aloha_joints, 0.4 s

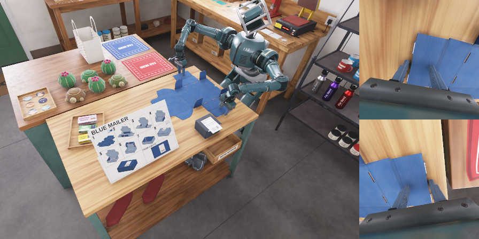R joints 110 44 -115 90 113 -73 41, 507 -209 18, -1 18 -98, -3 -98 -18, 50. L joints 105 53 -108 84 108 -80 26, 519 300 18, 0 -18 -98, -2 -98 18, 51. Torso joints 245. Base. Camera 1426 1004 1054, -42 -55 -72, -82 57 4
[1.827, 0.924, -1.882, 1.459, 1.893, -1.396, 0.462, 0.46, 1.918, 0.763, -2.005, 1.573, 1.970, -1.270, 0.722, 0.45, 0.245, 0.000, 0.000, 0.000]

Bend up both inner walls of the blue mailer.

[1.832, 0.909, -1.824, 1.464, 1.933, -1.422, 0.491, 0.34, 1.930, 0.743, -1.956, 1.558, 2.019, -1.294, 0.732, 0.33, 0.246, 0.000, 0.000, 0.000]
